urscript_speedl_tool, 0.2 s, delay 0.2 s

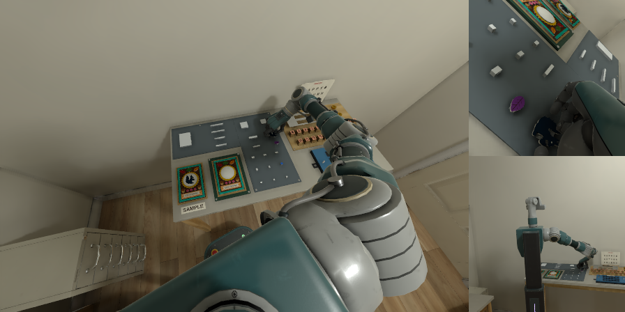R 199 661 498, -3 100 -2, -92 -3 -39, 29, tips 16 17 107, 16 77 108, 6 44 74, -10 40 66, -21 39 60. Base. Head -28 60. Camera 667, 0 87 49, 100 0 0

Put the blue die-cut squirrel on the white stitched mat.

speedl(in_tool([0.000, 0.000, 0.000, 0.00, 0.00, 0.00]), a=5)
rq_move(201)
set_thumb([0.000, 0.000, 0.000])
set_index([0.003, -0.011, 0.000])
set_middle([0.000, 0.000, 0.000])
set_ring([0.000, 0.000, 0.000])
set_little([0.000, 0.000, 0.000])
set_base([0.000, 0.000, 0.00])
set_head([0.00, 0.00])
